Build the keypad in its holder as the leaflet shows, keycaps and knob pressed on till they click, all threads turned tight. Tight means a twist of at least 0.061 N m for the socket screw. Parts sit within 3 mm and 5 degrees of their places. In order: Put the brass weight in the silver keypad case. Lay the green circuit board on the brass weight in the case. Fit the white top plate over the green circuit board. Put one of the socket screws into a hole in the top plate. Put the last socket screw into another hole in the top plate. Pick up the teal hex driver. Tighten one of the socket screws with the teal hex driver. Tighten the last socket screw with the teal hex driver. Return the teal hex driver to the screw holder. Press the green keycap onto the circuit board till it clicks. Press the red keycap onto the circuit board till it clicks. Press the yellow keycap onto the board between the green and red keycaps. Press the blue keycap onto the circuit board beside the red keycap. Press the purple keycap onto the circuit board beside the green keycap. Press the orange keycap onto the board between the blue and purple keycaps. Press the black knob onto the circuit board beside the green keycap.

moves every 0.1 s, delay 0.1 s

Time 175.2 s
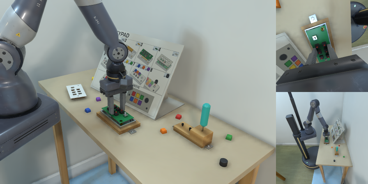C525 R483617453500600500421500439037e451480442

hold
hold
hold
hold
hold
R500500499
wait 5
R499501499500499500500
R499503499
R499505499
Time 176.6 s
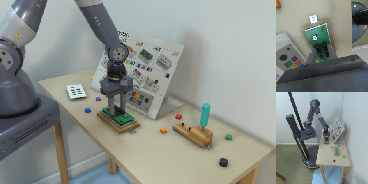C525 R483617453500600500421500439037e452481442

R500505499
R500505499
R499506499500500499500
R499506499
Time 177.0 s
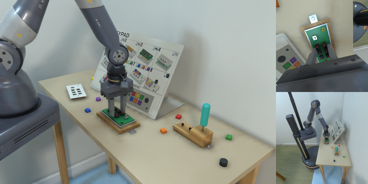C525 R483619453500600500421500438037e454482443

R499499499
hold
hold
hold
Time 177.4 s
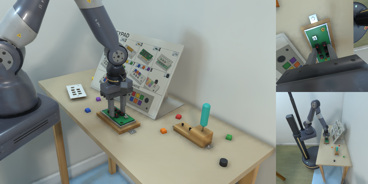C525 R483619453501600500421501438037e454482443

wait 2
R500500500
R500499500501500501500
hold
R500499499501500501500
